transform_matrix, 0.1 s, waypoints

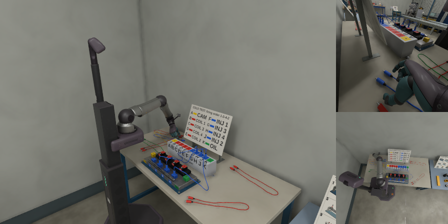R 602 62 39, 33 -38 -86, -76 -65 0, 45, tips 14 5 122, 15 89 123, 6 43 74, -10 40 66, -22 39 59. Base. Camera -535 -1305 903, 56 76 -32, 79 -61 -4
matrix: 0.562 -0.760 0.326 0.602 -0.657 -0.650 -0.382 0.062 0.503 0.001 -0.864 0.039; gripper: 0.045; thumb: 0.014 0.005 0.122; index: 0.015 0.089 0.123; middle: 0.006 0.043 0.074; ring: -0.010 0.040 0.066; little: -0.022 0.039 0.059
base: 0.000 0.000 0.000

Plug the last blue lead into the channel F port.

matrix: 0.527 -0.757 0.387 0.614 -0.686 -0.648 -0.332 0.058 0.502 -0.091 -0.860 0.039; thumb: 0.015 0.005 0.122; middle: 0.007 0.043 0.073; little: -0.021 0.039 0.058
